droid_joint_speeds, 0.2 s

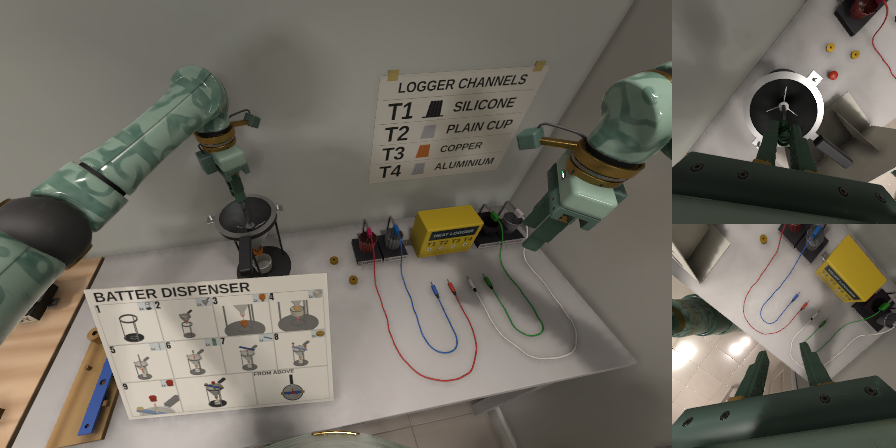R joints 68 66 -55 116 -136 126 -62, 394 -323 1205, 4 8 -100, 90 -45 0, 44. L joints 71 24 -55 66 110 -131 29, 564 214 1144, -1 -2 -100, -77 -63 2, 17. Torso joints 499. Base. Head 0 47. Camera 103 -1 1537, 68 0 -73, -1 -100 0

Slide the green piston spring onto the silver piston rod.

[0.00, 0.00, 0.00, 0.00, 0.00, 0.00, 0.00, 0.60, 0.03, -0.01, -0.02, -0.02, 0.03, -0.04, 0.02, 0.88, 0.000, 0.000, 0.000, 0.00, 0.00, 0.00]
